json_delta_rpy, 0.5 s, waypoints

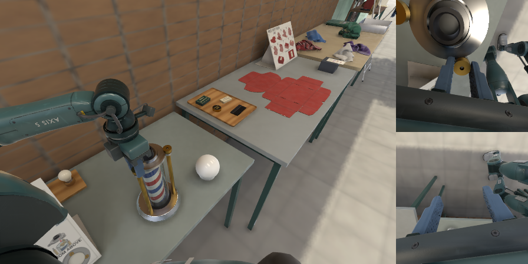R 330 -311 431, -1 0 -100, -100 9 1, 64. L 329 296 276, -1 -1 -100, -35 -94 1, 25. Base. Head 22 41. Camera 107 32 672, 70 28 -66, 38 -93 0

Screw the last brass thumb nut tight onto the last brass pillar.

{"left": {"position": {"x": 0.0, "y": 0.2, "z": 0.1}, "rotation": {"roll": 0.0, "pitch": 0.0, "yaw": -8.0}, "grip": 0.29}, "base": {"forward": 0.0, "left": 0.1, "turn_left": 0.0}}
